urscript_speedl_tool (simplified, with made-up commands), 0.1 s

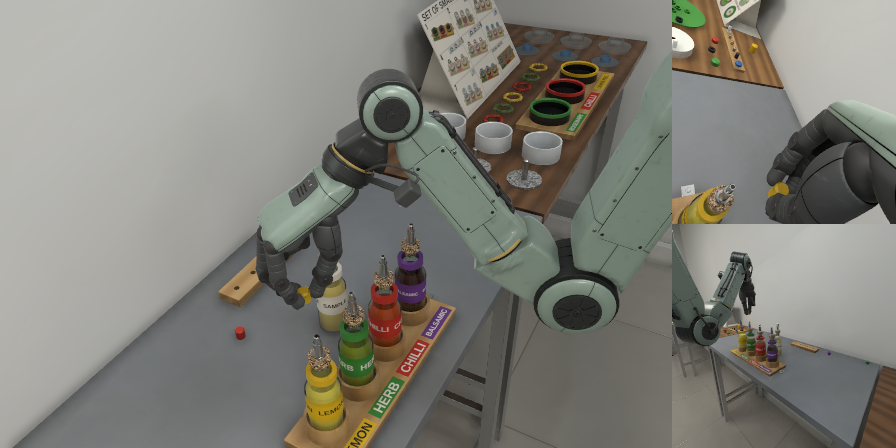R -75 556 619, 0 100 0, -97 0 -25, 7, tips 19 44 148, 31 70 150, 8 69 149, -13 51 67. Base. Camera 810, -4 59 81, 100 6 0

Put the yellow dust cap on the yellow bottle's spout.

speedl(in_tool([0.081, -0.003, 0.058, -0.01, -0.03, 0.12]), a=5)
rq_move(255)
set_thumb([0.000, 0.000, 0.000])
set_index([0.000, 0.000, 0.000])
set_middle([0.000, 0.000, 0.000])
set_ring([0.000, 0.000, 0.000])
set_base([0.000, 0.000, 0.00])
